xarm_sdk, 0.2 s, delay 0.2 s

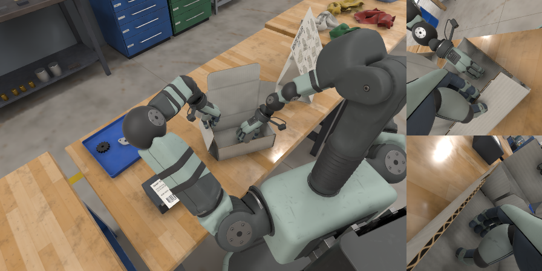R 441 -39 15, 1 0 -100, 11 99 0, 38, tips 12 16 104, 18 66 105, 3 67 105, -11 68 102. L 463 124 148, 3 18 -98, 10 98 19, 2, tips 12 -31 104, 18 -46 106, 3 -47 105, -12 -47 103. Base. Camera -117 311 814, 62 -17 -76, -34 -94 -7
right.set_servo_cartesian([440.8, -39.1, 14.6, 180.0, 0.6, 173.9])
right.set_gripper_position(404)
right.move_thumb(11.8, 15.8, 104.0)
right.move_index(18.1, 66.5, 104.8)
right.move_middle(3.2, 67.0, 104.7)
right.move_ring(-10.7, 68.2, 101.7)
left.set_servo_cartesian([462.8, 123.6, 147.8, 169.2, 0.7, 174.0])
left.set_gripper_position(26)
left.move_thumb(12.2, -31.2, 104.1)
left.move_index(17.5, -46.1, 105.9)
left.move_middle(3.4, -46.5, 105.2)
left.move_ring(-11.7, -46.5, 103.0)
base.move(0.0, 0.0, 0.0)

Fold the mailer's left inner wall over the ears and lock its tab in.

right.set_servo_cartesian([439.7, -42.6, 2.4, 180.2, 0.2, 173.7])
right.set_gripper_position(439)
right.move_thumb(12.4, 12.7, 104.4)
right.move_index(17.9, 66.9, 105.0)
right.move_middle(3.2, 66.6, 105.1)
right.move_ring(-10.7, 67.5, 101.8)
left.set_servo_cartesian([468.4, 170.3, 159.4, 191.8, 0.3, 174.6])
left.set_gripper_position(345)
left.move_thumb(12.1, -14.9, 104.2)
left.move_index(17.8, -63.0, 105.2)
left.move_middle(3.4, -63.4, 105.1)
left.move_ring(-10.8, -61.0, 102.0)
base.move(0.0, 0.1, 0.0)
